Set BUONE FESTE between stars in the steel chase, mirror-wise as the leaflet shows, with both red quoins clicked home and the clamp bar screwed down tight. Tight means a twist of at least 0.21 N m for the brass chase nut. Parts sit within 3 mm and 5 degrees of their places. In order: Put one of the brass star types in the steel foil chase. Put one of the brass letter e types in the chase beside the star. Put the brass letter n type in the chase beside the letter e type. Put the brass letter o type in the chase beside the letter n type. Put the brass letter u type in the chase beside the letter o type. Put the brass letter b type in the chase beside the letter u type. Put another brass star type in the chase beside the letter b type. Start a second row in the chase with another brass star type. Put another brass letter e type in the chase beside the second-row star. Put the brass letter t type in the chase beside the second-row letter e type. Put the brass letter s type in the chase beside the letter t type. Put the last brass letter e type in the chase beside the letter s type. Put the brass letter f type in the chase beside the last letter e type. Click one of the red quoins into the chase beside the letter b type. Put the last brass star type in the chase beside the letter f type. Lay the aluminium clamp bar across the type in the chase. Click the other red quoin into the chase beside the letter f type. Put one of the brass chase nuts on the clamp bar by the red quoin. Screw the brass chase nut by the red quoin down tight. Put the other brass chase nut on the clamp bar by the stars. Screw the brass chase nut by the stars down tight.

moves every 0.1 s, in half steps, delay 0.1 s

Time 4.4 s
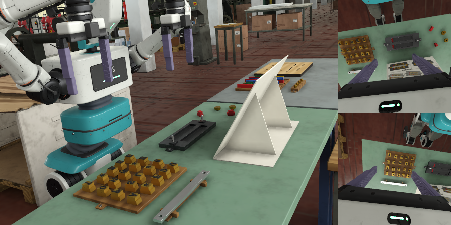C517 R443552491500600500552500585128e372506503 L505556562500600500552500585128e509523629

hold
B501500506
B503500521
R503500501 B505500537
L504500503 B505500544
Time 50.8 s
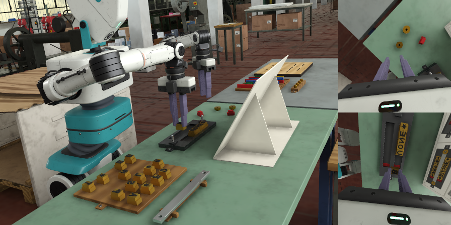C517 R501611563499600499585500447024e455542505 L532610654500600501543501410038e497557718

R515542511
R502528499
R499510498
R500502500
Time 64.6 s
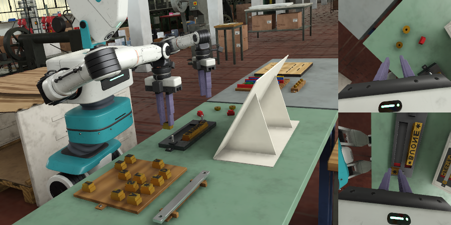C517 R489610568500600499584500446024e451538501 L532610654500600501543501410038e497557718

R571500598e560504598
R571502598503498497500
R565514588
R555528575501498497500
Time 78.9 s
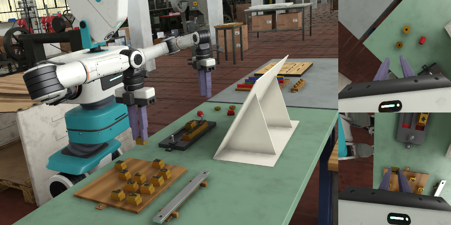C517 R467610537499600499585500448024e416543478 L532611654500600501543501410038e497557718

R572500600e609478565
R574500599e602484573
R574500599e594492580
R574500599e583494587
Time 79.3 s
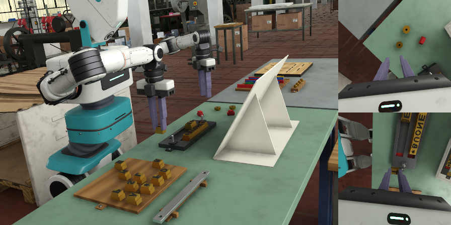C517 R483610559499600499585500448024e442538493 L532610654500600501543501410038e497557718

R574500599e575496592
R573502598
R568514591
R557528576
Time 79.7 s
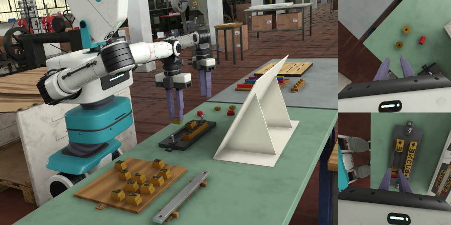C517 R498610580499600499585501448024e459537514 L532610654500600501543501410038e497556718

R535538544
R514542514
R506528500
hold
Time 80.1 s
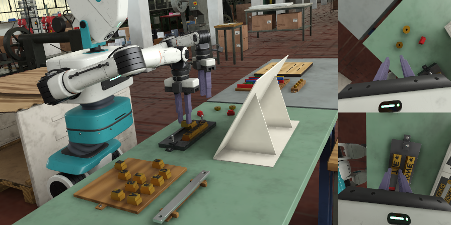C517 R504619588500600500585500448024e466543525 L532610653500600501543501410038e497557718

R502500499
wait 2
R502502499
R503506501
R503514503
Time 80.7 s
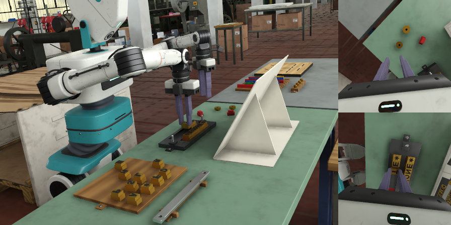C517 R505620588500600500585500447024e467543525 L532610654500600501543501410038e497557718

R502520504
R502514504
hold
hold
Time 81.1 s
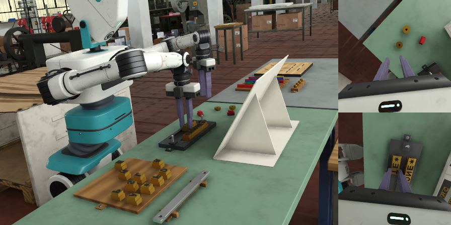C517 R505622589500600500585500447024e467545525 L532610654500600501543501410038e497557718

R500502500500500500515
R500502500500500500509
hold
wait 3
R500496500
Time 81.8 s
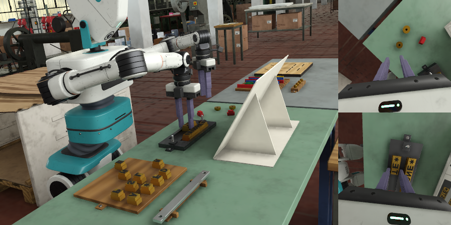C517 R505623589500600500585500447033e467545525 L532611654500600501543501410038e497557718

R499474498
R496452491
R484454457500498500500
R470468422500496500500
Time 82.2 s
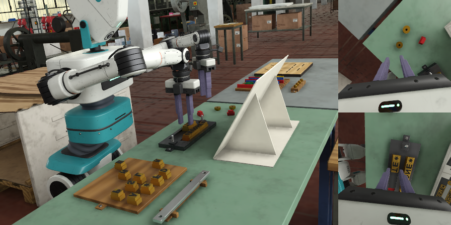C517 R504616587500600500585500448033e464541521 L532611654500600501543501410038e497557718

R461484399500494500500
R457494390500494500500e437494405
R456500388500494500500e428496409
R456500388499494503500
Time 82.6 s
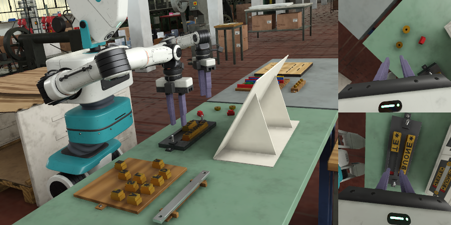C517 R495613565501600500587499451033e450539500 L532611654500600500543500410038e497557718

R456500388499494503500
R456500388499494503500
R456502388498494501500
R456502388498494501500
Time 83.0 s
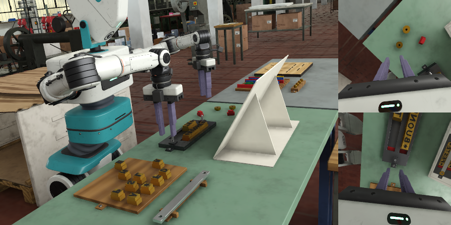C517 R487613543501600501589499455033e436542487 L532611654500600500543500410038e497557718

R457500390499496503500
R459500389499496503500e406516465
R458500388498494501500
R456500388498494501500
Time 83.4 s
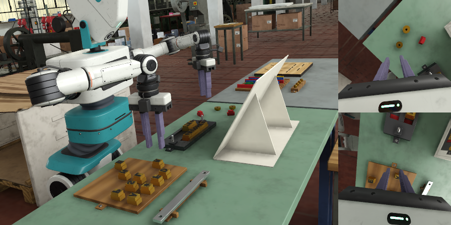C517 R476613516501600501591500459033e408548475 L532611654500600500543501410038e497557718

R457500390498494501500
R459500389498494501500
R458500394499494503500
R462502403
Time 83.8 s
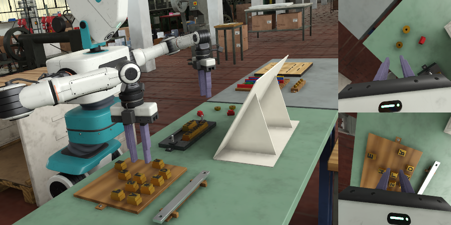C517 R467613494501600501593499463033e394553474 L532610654500600500543500410038e497557718

R475516435498498501500
R489526468
R497520488
hold
